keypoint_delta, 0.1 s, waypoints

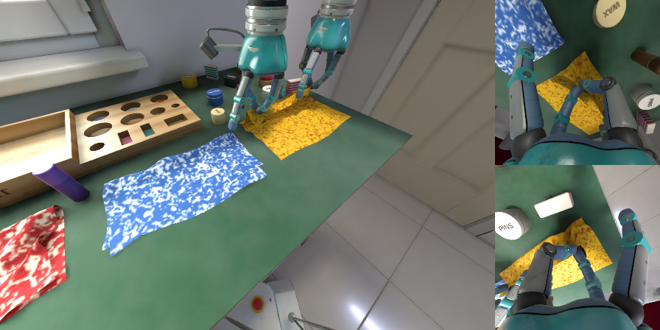R 168 171 428, 0 100 0, 75 0 -66, 0, tips 0 -11 121, 76 0 121, 0 0 122, -75 0 122. L 26 176 314, -1 100 -1, -74 0 67, 0, tips 0 12 120, 79 0 121, 0 1 121, -76 0 122. Base. Head -8 48. Camera 1006, 0 74 67, 100 0 0

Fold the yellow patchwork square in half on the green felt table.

R502502495500501498500501498t500530475i500500500m500462450r500500500 L499502498506501492506499492t500472477i500500500m500538452r501500501 B500500500 E500498
